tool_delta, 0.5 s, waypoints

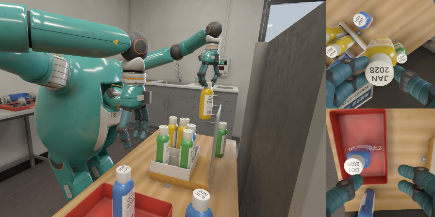R -70 197 459, 0 100 0, 35 0 94, 46, tips 0 -32 145, 12 31 147, -12 31 146. L 217 77 864, 0 100 0, 89 0 45, 27, tips 0 23 145, 12 -22 147, -12 -20 146. Base. Camera 441, 1 23 97, 100 -5 0

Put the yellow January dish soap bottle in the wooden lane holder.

R500500500500500500501t500500500i500500500 L442398514500499438485t500483494i500516495m500512496 B500500500
